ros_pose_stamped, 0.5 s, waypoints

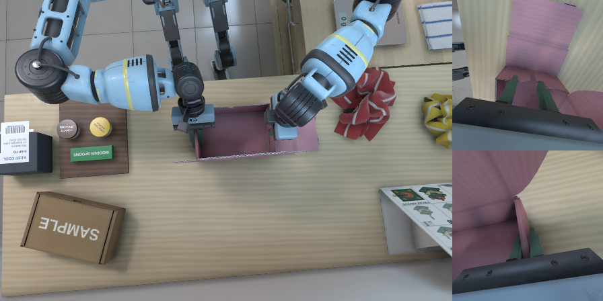R 559 -75 28, 61 -7 -79, -13 -99 -1, 9. L 558 144 76, -3 -8 -100, 99 -14 -2, 40. Base. Camera 695 -33 860, -12 4 -99, 21 98 2
right_pose: {position: {x: 0.5586, y: -0.0750, z: 0.0278}, orientation: {x: 0.944, y: -0.062, z: 0.324, w: 0.018}}
right_gripper: {position: 0.0093}
left_pose: {position: {x: 0.5575, y: 0.1441, z: 0.0757}, orientation: {x: 0.755, y: 0.655, z: -0.039, w: 0.018}}
left_gripper: {position: 0.0400}
base: {forward: 0.0000, left: 0.0000, turn_left: 0.000}

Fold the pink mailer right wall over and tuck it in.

right_pose: {position: {x: 0.5607, y: -0.0744, z: 0.0037}, orientation: {x: 0.942, y: -0.061, z: 0.328, w: 0.019}}
right_gripper: {position: 0.0092}
left_pose: {position: {x: 0.5596, y: 0.1454, z: 0.0593}, orientation: {x: 0.755, y: 0.655, z: -0.036, w: 0.015}}
left_gripper: {position: 0.0401}
